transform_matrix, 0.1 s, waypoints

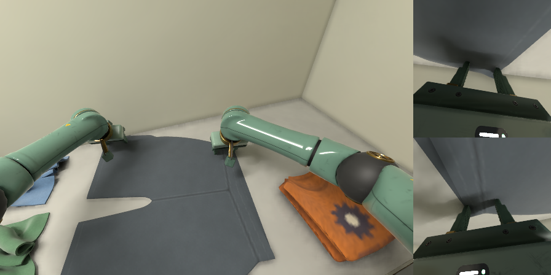R 670 -111 818, 43 3 -90, -8 100 -1, 55. L 751 290 818, 57 5 -82, -8 100 0, 55. Base. Head -5 41. Camera 174 -7 1317, 75 -6 -66, -8 -100 0
right matrix: -0.900 -0.082 0.427 0.670 -0.076 0.997 0.030 -0.111 -0.428 -0.005 -0.904 0.818; gripper: 0.055
left matrix: -0.816 -0.079 0.573 0.751 -0.063 0.997 0.047 0.290 -0.575 0.002 -0.818 0.818; gripper: 0.055
base: 0.000 0.000 0.000
head: -0.080 0.720

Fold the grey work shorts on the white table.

right matrix: -0.906 -0.078 0.417 0.670 -0.072 0.997 0.031 -0.111 -0.418 -0.002 -0.908 0.815; gripper: 0.049
left matrix: -0.825 -0.076 0.560 0.752 -0.062 0.997 0.044 0.291 -0.562 0.002 -0.827 0.815; gripper: 0.048
head: -0.088 0.725
